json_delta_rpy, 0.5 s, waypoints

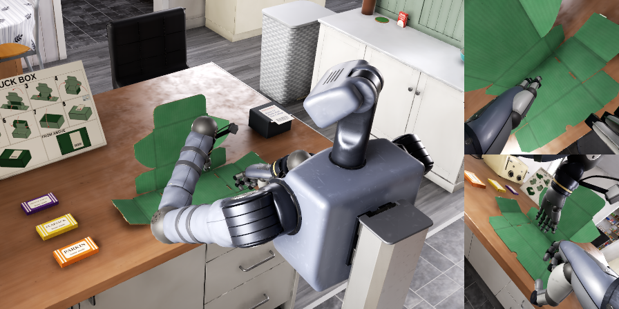R 449 -47 1007, 15 13 -98, 90 39 19, 25, tips 16 19 106, 17 75 108, 6 44 74, -10 40 66, -21 39 59. L 530 52 1015, -46 -1 -89, -89 0 46, 29, tips 55 -104 74, 27 -143 96, 4 -153 102, -18 -145 97, -40 -123 85. Base. Camera -671 803 2129, 67 -47 -57, -54 -84 6

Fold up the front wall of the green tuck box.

{"right": {"position": {"x": -11.8, "y": 13.5, "z": -11.8}, "rotation": {"roll": 0.0, "pitch": -1.2, "yaw": -0.8}, "thumb": {"thumb_x": 0.5, "thumb_y": 0.2, "thumb_z": 0.1}, "index": {"index_x": 0.1, "index_y": 0.0, "index_z": -0.2}, "middle": {"middle_x": 0.0, "middle_y": 0.0, "middle_z": 0.3}, "ring": {"ring_x": -0.1, "ring_y": 0.0, "ring_z": -0.3}, "little": {"little_x": -0.3, "little_y": 0.0, "little_z": 0.1}}, "left": {"position": {"x": 6.0, "y": 0.3, "z": -1.9}, "rotation": {"roll": 0.3, "pitch": 4.3, "yaw": 1.4}, "thumb": {"thumb_x": 0.0, "thumb_y": 0.2, "thumb_z": 0.6}, "index": {"index_x": -0.1, "index_y": -1.0, "index_z": -0.7}, "middle": {"middle_x": -0.1, "middle_y": 0.4, "middle_z": 0.3}, "ring": {"ring_x": 0.2, "ring_y": -0.8, "ring_z": -0.6}, "little": {"little_x": 0.2, "little_y": 0.6, "little_z": 0.4}}, "base": {"forward": 0.1, "left": 0.0, "turn_left": 0.0}}
